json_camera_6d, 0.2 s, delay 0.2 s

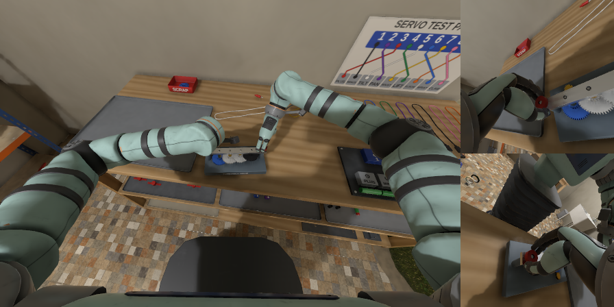R 122 -26 557, 0 56 83, -57 68 -46, 25, tips 13 21 104, 20 59 106, 6 58 106. L -83 -19 553, 1 56 83, 40 76 -52, 25, tips 13 -21 105, 20 -58 106, 5 -59 105. Base. Head 1 48. Camera 549, 0 -56 -83
{"right": {"position": [0.122, -0.026, 0.557], "rotation": [0.819, 0.475, -0.322, -0.573, 0.679, -0.458], "gripper": 0.025, "thumb": [0.013, 0.021, 0.104], "index": [0.020, 0.059, 0.106], "middle": [0.006, 0.058, 0.106]}, "left": {"position": [-0.083, -0.019, 0.553], "rotation": [0.918, -0.335, 0.213, 0.397, 0.757, -0.520], "gripper": 0.025, "thumb": [0.013, -0.021, 0.105], "index": [0.020, -0.058, 0.106], "middle": [0.005, -0.059, 0.105]}, "base": [0.000, 0.000, 0.000], "head": [0.013, 0.837]}

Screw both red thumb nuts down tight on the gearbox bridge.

{"right": {"position": [0.122, -0.025, 0.558], "rotation": [0.907, 0.343, -0.243, -0.420, 0.754, -0.506], "gripper": 0.006, "thumb": [0.013, 0.026, 0.104], "index": [0.020, 0.052, 0.105], "middle": [0.005, 0.052, 0.105]}, "left": {"position": [-0.085, -0.019, 0.554], "rotation": [0.837, -0.454, 0.305, 0.547, 0.694, -0.468], "gripper": 0.020, "thumb": [0.013, -0.025, 0.105], "index": [0.020, -0.056, 0.106], "middle": [0.005, -0.057, 0.105]}, "base": [0.000, 0.000, 0.000], "head": [0.014, 0.837]}
